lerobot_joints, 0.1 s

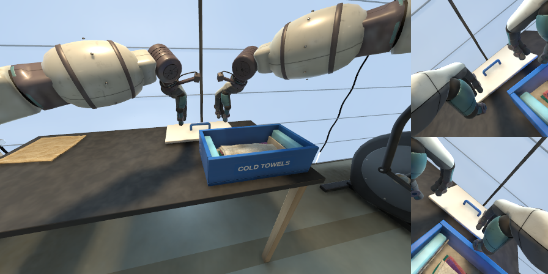R joints -9 139 47 95 96 -48 41, 866 -222 181, 0 -1 -100, 99 15 0, 29, tips 21 33 153, 30 83 155, 6 83 155. L joints 139 26 -87 90 70 -77 57, 870 -28 181, 0 0 -100, -99 16 0, 30, tips 21 -33 153, 30 -83 155, 6 -83 154. Torso joints 253. Base. Head -11 29. Camera 275 -18 407, 86 -17 -48, -20 -98 0
{"right_j1.pos": -9.2, "right_j2.pos": 138.9, "right_j3.pos": 47.0, "right_j4.pos": 95.4, "right_j5.pos": 96.4, "right_j6.pos": -47.5, "right_j7.pos": 41.4, "right_grip.pos": 25, "right_thumb_x.pos": 20.8, "right_thumb_y.pos": 33.4, "right_thumb_z.pos": 153.4, "right_index_x.pos": 29.7, "right_index_y.pos": 83.1, "right_index_z.pos": 154.7, "right_middle_x.pos": 5.5, "right_middle_y.pos": 83.0, "right_middle_z.pos": 154.8, "left_j1.pos": 139.2, "left_j2.pos": 26.0, "left_j3.pos": -86.7, "left_j4.pos": 89.7, "left_j5.pos": 69.9, "left_j6.pos": -77.4, "left_j7.pos": 56.6, "left_grip.pos": 25, "left_thumb_x.pos": 21.5, "left_thumb_y.pos": -32.7, "left_thumb_z.pos": 153.2, "left_index_x.pos": 29.9, "left_index_y.pos": -83.0, "left_index_z.pos": 154.7, "left_middle_x.pos": 5.9, "left_middle_y.pos": -83.0, "left_middle_z.pos": 154.4, "t1.pos": 252.6, "forward.pos": 0.0, "left.pos": 0.0, "turn_left.pos": 0.0, "pan.pos": -11.5, "tilt.pos": 28.6}

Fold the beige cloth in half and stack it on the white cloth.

{"right_j1.pos": -9.2, "right_j2.pos": 138.9, "right_j3.pos": 47.0, "right_j4.pos": 95.5, "right_j5.pos": 96.4, "right_j6.pos": -47.5, "right_j7.pos": 41.5, "right_grip.pos": 25, "right_thumb_x.pos": 21.0, "right_thumb_y.pos": 33.6, "right_thumb_z.pos": 153.4, "right_index_x.pos": 29.7, "right_index_y.pos": 83.2, "right_index_z.pos": 154.7, "right_middle_x.pos": 5.5, "right_middle_y.pos": 83.1, "right_middle_z.pos": 154.7, "left_j1.pos": 139.2, "left_j2.pos": 26.1, "left_j3.pos": -86.7, "left_j4.pos": 89.7, "left_j5.pos": 69.9, "left_j6.pos": -77.4, "left_j7.pos": 56.6, "left_grip.pos": 25, "left_thumb_x.pos": 21.6, "left_thumb_y.pos": -32.8, "left_thumb_z.pos": 153.2, "left_index_x.pos": 29.8, "left_index_y.pos": -82.2, "left_index_z.pos": 154.7, "left_middle_x.pos": 5.9, "left_middle_y.pos": -82.2, "left_middle_z.pos": 154.4, "t1.pos": 252.6, "forward.pos": 5.2, "left.pos": 24.1, "turn_left.pos": 0.0, "pan.pos": -11.5, "tilt.pos": 28.6}
